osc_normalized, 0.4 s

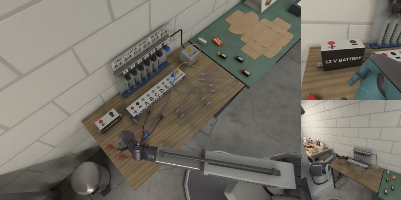R 618 547 860, 19 48 -86, 92 -39 -1, 12, tips 15 25 122, 15 69 123, 6 36 86, -8 32 78, -18 32 70. Base. Camera 305 491 1949, 38 -20 -90, -50 -87 -2

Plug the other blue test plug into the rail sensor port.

[-0.065, -0.538, 0.055, 0.031, -0.009, 0.643, 0.75, 0.000, 0.000, 0.000, 0.000, 0.000, 0.000, 0.000, 0.000, 0.000, 0.000, 0.000, 0.000, 0.000, 0.000, 0.000, 0.000, 0.000, 0.000]
